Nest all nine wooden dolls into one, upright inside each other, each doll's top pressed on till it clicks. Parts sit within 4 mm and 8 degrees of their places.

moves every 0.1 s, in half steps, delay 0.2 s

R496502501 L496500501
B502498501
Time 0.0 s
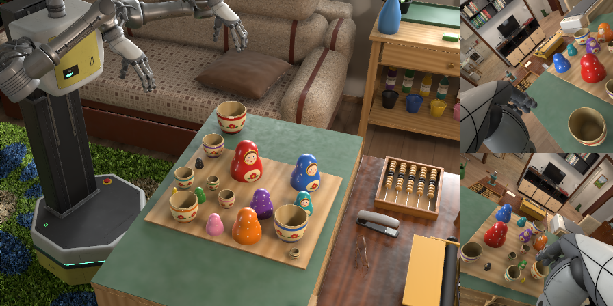C537 R425733654500600500580500440104t509490633i525612635m507613635r489613631e345708611 L497743738500600500420500560104t509510633i525388635m506387635r489387631e471744827

B505492504
B511485509
B517477514
B523469517
B528462521
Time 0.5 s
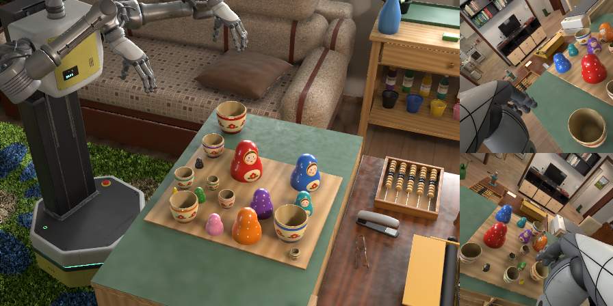C537 R427732652500600500581500441104t509490633i525612635m507613635r489613631e347708607 L497743737500600500419500558104t509510633i525388635m506387635r489387631e471744825

R497502497 B533457525
B537453528
L499502502 B540448530
B542445531
B543443533
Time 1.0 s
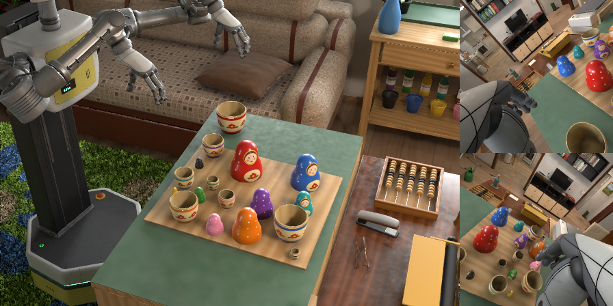C537 R436733633500600500586500448104t509490633i525612635m507613635r489613631e359708584 L499743724500600500414500551104t509510633i525388635m506387635r489387631e465744811

B544443533
B544443533
R497500501 B543444532
B541447531
B538450529
